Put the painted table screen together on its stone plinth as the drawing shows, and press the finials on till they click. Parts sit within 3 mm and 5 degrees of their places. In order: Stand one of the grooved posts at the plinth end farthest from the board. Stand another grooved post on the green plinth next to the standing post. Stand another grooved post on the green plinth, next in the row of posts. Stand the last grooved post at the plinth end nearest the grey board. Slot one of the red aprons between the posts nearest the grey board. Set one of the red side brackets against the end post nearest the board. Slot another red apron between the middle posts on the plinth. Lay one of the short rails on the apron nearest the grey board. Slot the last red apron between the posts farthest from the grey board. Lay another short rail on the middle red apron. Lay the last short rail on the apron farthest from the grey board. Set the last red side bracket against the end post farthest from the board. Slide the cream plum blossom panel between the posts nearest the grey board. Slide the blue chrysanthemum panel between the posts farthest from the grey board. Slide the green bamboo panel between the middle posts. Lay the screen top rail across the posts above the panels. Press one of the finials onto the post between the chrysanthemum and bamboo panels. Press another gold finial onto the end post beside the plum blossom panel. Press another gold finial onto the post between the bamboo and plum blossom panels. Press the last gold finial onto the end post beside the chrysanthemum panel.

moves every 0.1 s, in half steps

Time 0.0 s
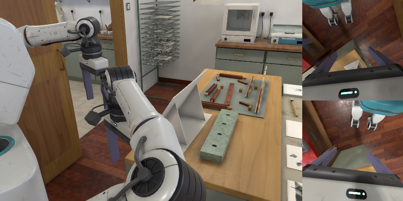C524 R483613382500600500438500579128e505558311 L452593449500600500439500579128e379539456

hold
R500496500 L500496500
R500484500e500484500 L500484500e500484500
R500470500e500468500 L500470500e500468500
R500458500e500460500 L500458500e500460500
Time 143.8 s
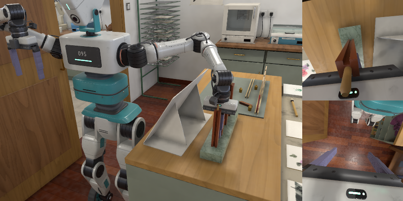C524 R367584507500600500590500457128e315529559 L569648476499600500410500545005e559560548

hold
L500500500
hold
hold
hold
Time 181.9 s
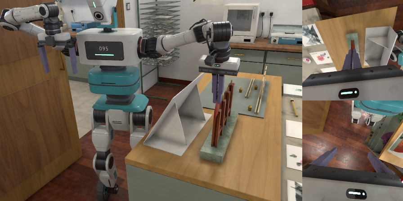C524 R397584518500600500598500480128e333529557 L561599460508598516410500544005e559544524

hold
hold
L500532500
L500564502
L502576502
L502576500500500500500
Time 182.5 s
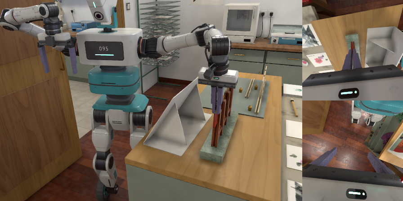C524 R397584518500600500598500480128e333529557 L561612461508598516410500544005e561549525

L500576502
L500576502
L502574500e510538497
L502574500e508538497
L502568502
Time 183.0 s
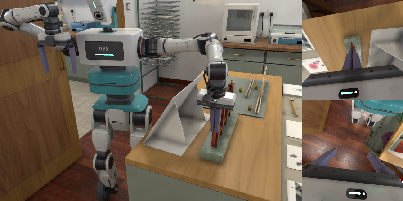C524 R397584518500600500598500480128e333529557 L561633461508598516410500544005e564558524

L502556502500502500517
L500536500
L500518500
L500506500
hold
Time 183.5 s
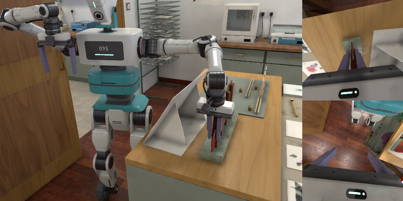C524 R397584518500600500598500480128e333529557 L561640461508598516411500545022e564561524

hold
hold
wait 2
L500464500
L500426500500500500506
L500404500
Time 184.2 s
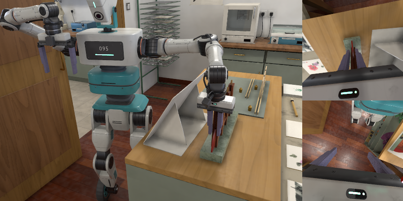C524 R397584518500600500598500480128e333529557 L561632461508598516411500545022e564558525

L500398502
L500398502
L500398500
L500396500e479458492
L500396500e475454493
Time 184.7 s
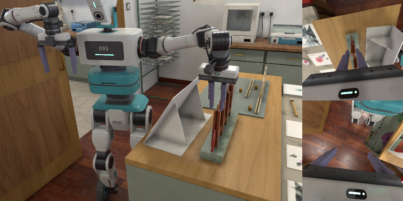C524 R397584518500600500598500480128e333529557 L561603461508598516411500545028e561549524

L500396502e469454489
L500402502e461446488
L498416500e455440491
L500434500e456446494
L500464500e472468497
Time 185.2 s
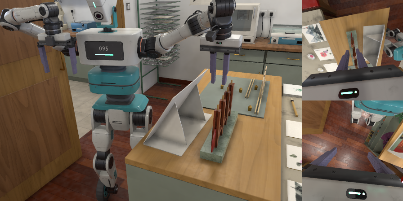C524 R397584518500600500598500480128e333529557 L561578462508598516411500545028e551535522

hold
hold
L502502500
hold
B498500498
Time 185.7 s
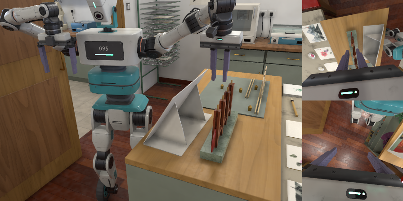C524 R397584518500600500598500480128e333529557 L561577462508598516411500545028e550533522

B490500492
B479500482
B468501473
R499498506 L498496504 B458501465
B450502458
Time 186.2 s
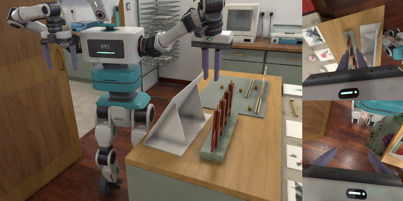C524 R394584532500600500597500474128e334529579 L555577465509598516414500550028e546533527

B444503452
L500498500 B440503448
R500498502 L500500500 B437503445
B435503444
B435503445
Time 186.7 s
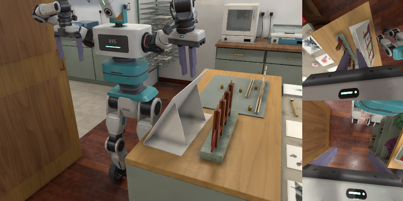C524 R392584580500600500589500454128e342529635 L534577479513598514427500568028e540534540

R502500500 B438503447
B443503451
B449503456
B457502463
B466501470
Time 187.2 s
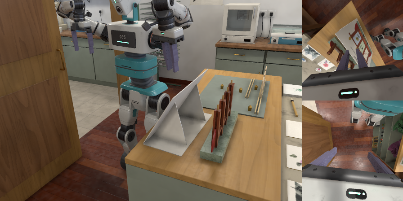C524 R399584619500600500579500439128e360529682 L521577495515598511440500580028e537533554

L500502498 B476500479
R498502496 L500502498 B486500488
L502502498 B495500498
B500500509
B500500520
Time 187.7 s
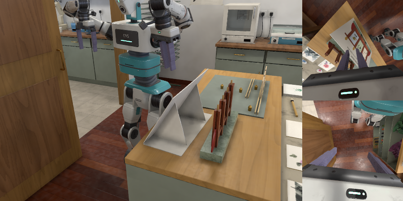C524 R402584627500600500577500436128e365529691 L520577499515598510443500582028e539533558

B498500532
R504498500 L504500500 B497500542
L504500500 B497500552
L502500500500498500500 B496500560
R500500498 L502500500 B495500566
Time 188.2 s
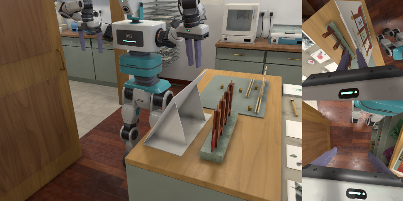C524 R412584614500600500587500450128e364529671 L551577509513598513429500570028e559534570

B495499571
B496499575
B496500576
L500500500 B496500575
B495500573
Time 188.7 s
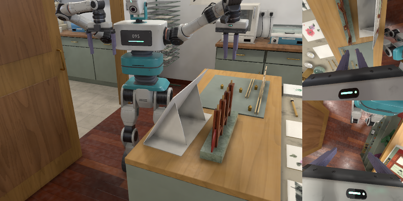C524 R433584598500600500597500477128e371529639 L596577536508598516412500547028e586534597

B496500569
B496500562
L498500498 B497499555
B497499546
B498500537
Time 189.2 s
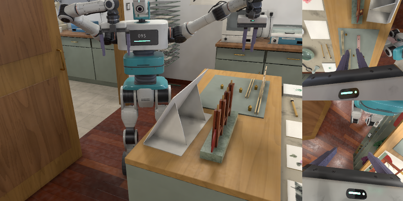C524 R452584591500600500600500500128e382529616 L625577567504598517403500526028e601534624

L498500498 B499500526
L498500498 B499500514
R496502500 L496500496
hold
hold
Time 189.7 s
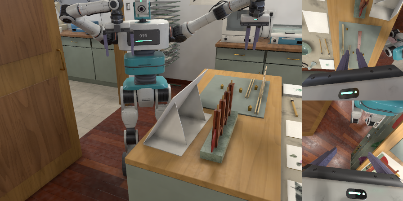C524 R456584590500600500600500505128e385529611 L629577575504598518402500521028e603534630

hold
hold
hold
hold
L501504514496504502500
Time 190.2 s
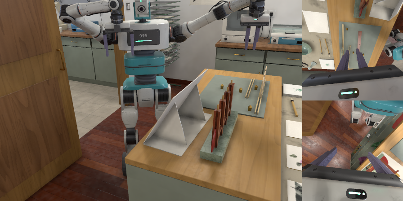C524 R456584589500600500600500505128e385529611 L629577575504598518402500521028e603534630

L503514530492506501500
L515538550490508503500e564544585
L526562559487508505500
L538572560485508507500e563590591
L547570557485508505500e549600575
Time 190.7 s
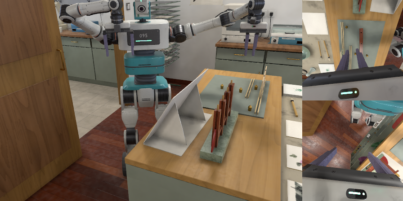C524 R456584590500600500600500505128e385529611 L636591589502600505404500529028e619548652

L559564556487508505500
L567558553487508505500
L573552552487506505500
L575546554490506503500
L575538556490508503500
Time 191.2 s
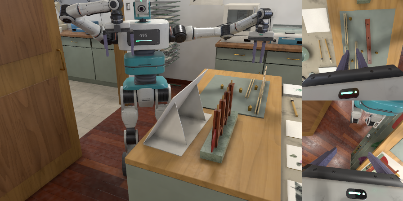C524 R456584590500600500600500505128e385529611 L655606604497600493406500535028e624569667

L574532562489508505500
L569522569487508505500
L567514577487506505500e500520524
L564504581490506503500e500504518
L558500580490508503500e499498512
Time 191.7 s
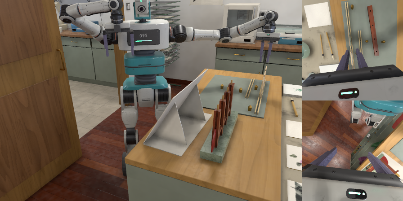C524 R456584590500600500600500505128e385529611 L674610624491598481409500542028e624577674

L545518571492506503500e499502514
L532540558494504503500
L519550532
L507550511
L502536500
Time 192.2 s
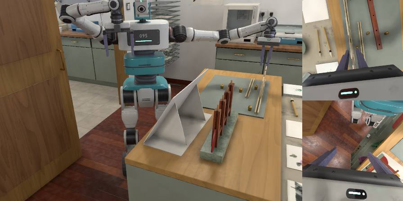C524 R456584589500600500600500505128e385529611 L680621635488597477410500544028e623580678

L500520500
L500510500
L500506500
hold
hold
hold
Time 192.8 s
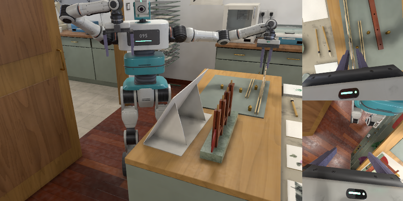C524 R456584589500600500600500505128e385529611 L680623635488597477410500544028e623581680

L509520493500502500500
L515542487
L511550489
L504548496
L502546500e493520507
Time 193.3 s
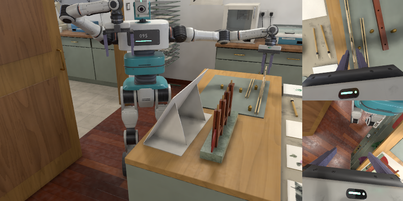C524 R456584589500600500600500505128e385529611 L682633633488597477411500545028e623581678

L502542500498500498472
L500528498
L500514500
hold
L500500500
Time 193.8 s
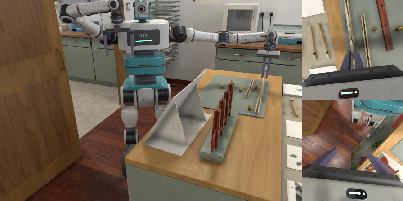C524 R456584590500600500600500505128e385529611 L682640633489597477411500545006e622584680

hold
L502500500500500500500
hold
hold
L500462500
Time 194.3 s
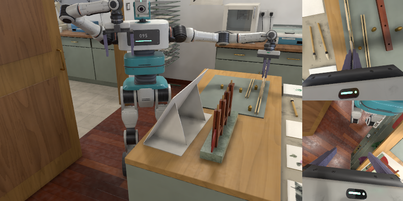C524 R456584589500600500600500505128e385529611 L682640633488597477411500545005e622583679

L500422498
L497402492
L493398487
L488398477
L482404464
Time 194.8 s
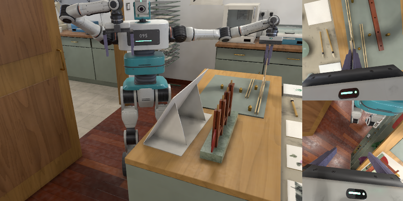C524 R456584590500600500600500505128e385529611 L681614630489596476411501545005e624574674

L472424443
L463444424
L458468413
L455486407
L449492404
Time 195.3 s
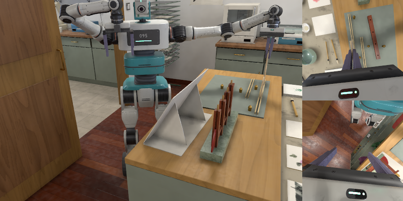C524 R456584589500600500600500505128e385529611 L673601612489597477411500545005e624567666

L447490406
L445488408e495476467
L443486410e493472469
L441482412
L438482413
